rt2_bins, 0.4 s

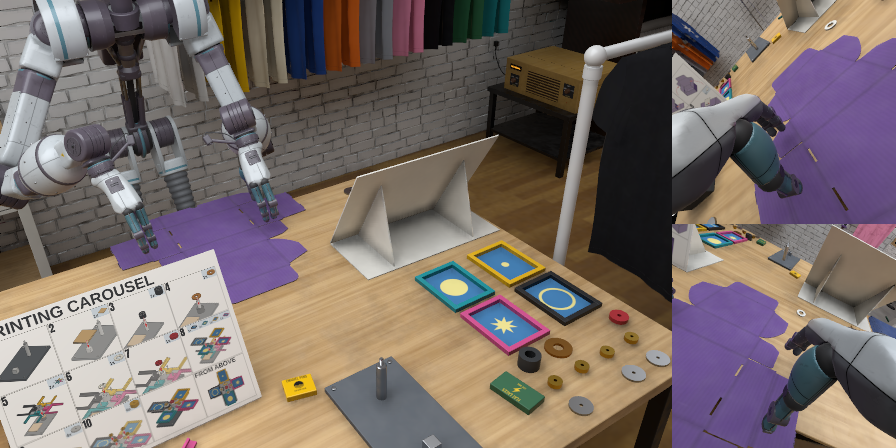R 657 -199 85, -9 17 -98, 100 1 -9, 119, tips 21 -14 152, 30 130 153, 6 130 155. L 674 132 58, -4 13 -99, -99 10 5, 93, tips 22 -1 153, 30 -114 155, 6 -115 154. Base. Camera 2092 -444 907, -74 43 -52, 52 85 -4

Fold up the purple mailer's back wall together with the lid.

0 175 124 138 183 119 127 0 128 128 128 128 128 128 128 128 128 111 105 127 166 108 92 69 128 123 128 128 131 128 128 133 128 128 128 128
